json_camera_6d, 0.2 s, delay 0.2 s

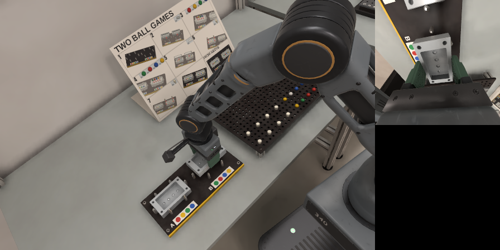R 52 85 831, 20 58 79, -65 -52 55, 57. Base. Camera 751, -19 -59 -78
{"arm": {"position": [0.052, 0.085, 0.831], "rotation": [-0.730, 0.623, -0.281, -0.654, -0.519, 0.550], "gripper": 0.057}, "base": [0.000, 0.000, 0.000]}

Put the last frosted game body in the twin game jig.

{"arm": {"position": [0.055, 0.093, 0.842], "rotation": [-0.730, 0.623, -0.280, -0.654, -0.519, 0.550], "gripper": 0.046}, "base": [0.000, 0.000, 0.001]}
